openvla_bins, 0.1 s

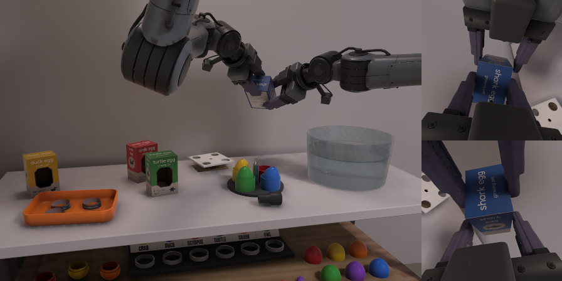R 175 -133 1109, -52 22 83, 24 -89 39, 64. L 130 -162 1080, 49 38 79, -22 92 -31, 50. Base. Camera 371, 0 -97 -25

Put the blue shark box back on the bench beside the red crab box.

130 128 124 128 128 128 175 128 128 128 128 128 128 130 128 128 128
